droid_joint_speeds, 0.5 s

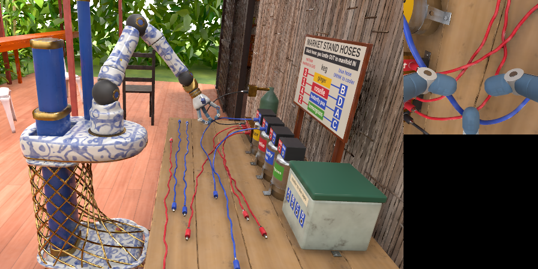R joints -67 32 -41 119 140 -15 91, 539 166 126, 58 -19 -79, -74 26 -62, 32, tips 0 -24 133, 20 12 133, -21 12 132. Torso joints 499. Base. Camera 387 -1279 606, 7 93 -36, 100 -4 7

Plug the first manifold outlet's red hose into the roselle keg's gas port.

[0.00, 0.00, 0.01, -0.01, 0.00, 0.00, 0.00, 0.77, 0.000, 0.000, 0.000, 0.000, 0.000, 0.000, 0.000, 0.000, 0.000, 0.000, -0.017, -0.243, 0.000]
